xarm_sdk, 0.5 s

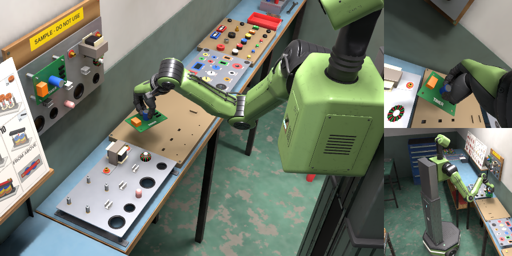R 470 -351 118, -7 -4 -100, 69 -72 -2, 14, tips 15 30 124, 24 60 125, 6 58 125, -10 43 56. Base. Camera 399 802 1011, -5 -77 -63, -100 0 8
arm.set_servo_cartesian([469.8, -351.2, 118.2, -178.8, 4.6, 43.7])
arm.set_gripper_position(123)
arm.move_thumb(14.9, 30.2, 124.4)
arm.move_index(24.2, 60.1, 125.2)
arm.move_middle(6.4, 57.9, 125.4)
arm.move_ring(-9.9, 42.8, 56.0)
base.move(0.0, 0.0, 0.0)

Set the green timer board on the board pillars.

arm.set_servo_cartesian([469.4, -350.1, 118.0, -178.7, 4.6, 43.7])
arm.set_gripper_position(0)
arm.move_thumb(16.0, 45.7, 120.0)
arm.move_index(22.6, 52.3, 122.4)
arm.move_middle(6.0, 51.5, 122.3)
arm.move_ring(-9.9, 42.1, 55.7)
base.move(0.0, 0.0, 17.2)
